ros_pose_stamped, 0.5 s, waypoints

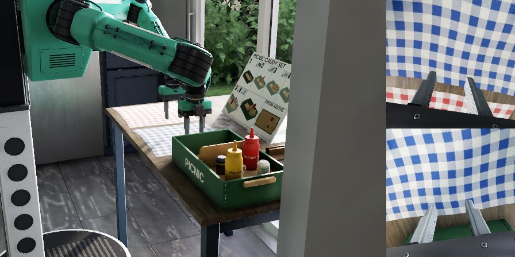R 464 -273 58, -1 1 -100, 100 -9 -1, 44. L 487 -47 57, -1 1 -100, -100 9 1, 45. Base. Camera -270 -1671 630, 44 84 -33, 89 -46 1
right_pose: {position: {x: 0.4636, y: -0.2727, z: 0.0583}, orientation: {x: -0.738, y: -0.675, z: 0.000, w: 0.006}}
right_gripper: {position: 0.0445}
left_pose: {position: {x: 0.4867, y: -0.0469, z: 0.0566}, orientation: {x: -0.673, y: 0.740, z: 0.006, w: 0.002}}
left_gripper: {position: 0.0451}
base: {forward: 0.0000, left: 0.0000, turn_left: 0.000}

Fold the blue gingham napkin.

right_pose: {position: {x: 0.4636, y: -0.2727, z: 0.0143}, orientation: {x: -0.738, y: -0.674, z: -0.002, w: 0.004}}
left_pose: {position: {x: 0.4867, y: -0.0469, z: 0.0126}, orientation: {x: -0.673, y: 0.740, z: 0.004, w: 0.002}}
base: {forward: -0.0001, left: 0.0001, turn_left: 0.000}
